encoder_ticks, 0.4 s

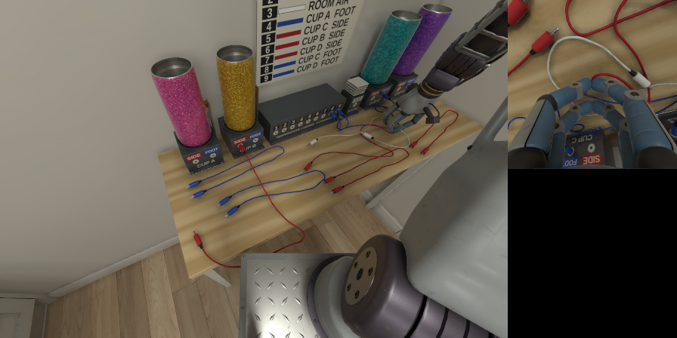R joints 32 34 104 11 34 -137, 810 -289 38, 17 2 -99, -11 99 0, 0, tips 19 -7 145, 18 5 145, -18 4 145, -18 -6 145. Torso joints 353. Base. Head 0 55. Camera 304 190 493, 58 0 -82, 0 -100 0
2415,2438,3234,2173,2439,487,0,19,-7,145,18,5,145,-18,4,145,-18,-6,145,353,0,0,2048,2048,2672

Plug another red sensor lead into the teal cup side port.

2442,2424,3298,2280,2359,361,0,19,-10,144,18,6,143,-18,6,143,-18,-7,143,353,0,0,2048,2048,2671
